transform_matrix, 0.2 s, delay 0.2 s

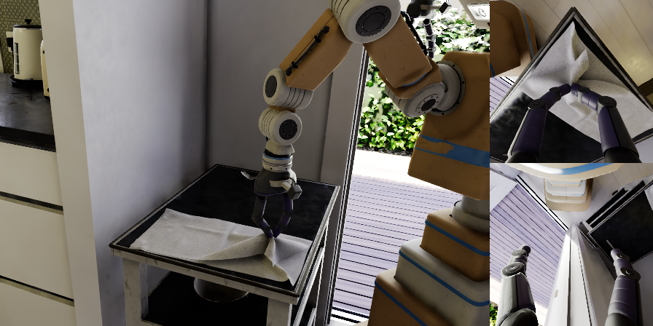R 281 44 1110, 0 0 -100, 0 100 0, 126, tips 0 -74 146, 0 74 147. L 75 582 754, 0 -1 -100, -3 100 -1, 0, tips 0 7 147, 0 -8 148. Camera -581 973 1182, 85 -41 -34, -42 -91 5
right matrix: -1.000 -0.001 0.000 0.281 -0.001 1.000 0.000 0.044 0.000 0.000 -1.000 1.110; gripper: 0.126; thumb: 0.000 -0.074 0.146; index: 0.000 0.074 0.147
left matrix: -1.000 -0.026 -0.003 0.075 -0.026 1.000 -0.006 0.582 0.003 -0.006 -1.000 0.754; gripper: 0.000; thumb: 0.000 0.007 0.147; index: 0.000 -0.008 0.148

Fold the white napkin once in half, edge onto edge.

left matrix: -0.993 -0.115 -0.025 0.099 -0.114 0.992 -0.053 0.563 0.031 -0.050 -0.998 0.806; thumb: 0.000 -0.007 0.140; index: 0.000 0.013 0.138
